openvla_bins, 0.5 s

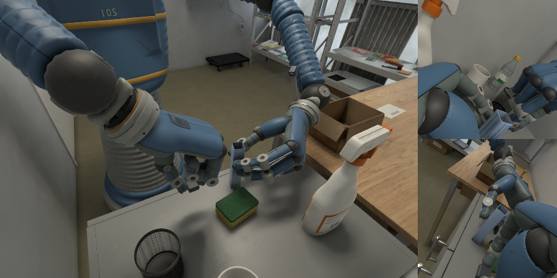R -39 99 518, 1 79 61, 93 -23 28, 8, tips 27 51 197, 30 98 198, 11 72 102, -19 69 90. L 82 52 573, -91 39 12, -16 -61 78, 31, tips 27 -46 198, 42 -104 199, 11 -102 199, -18 -64 106. Camera 497, -1 -79 -62

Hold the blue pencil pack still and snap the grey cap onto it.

177 63 117 129 156 148 0 128 128 128 128 128 128 128 128 128 128 128 128 128 128 128 128 128 128 45 128 129 128 128 132 128 128 127 128 128 128 128
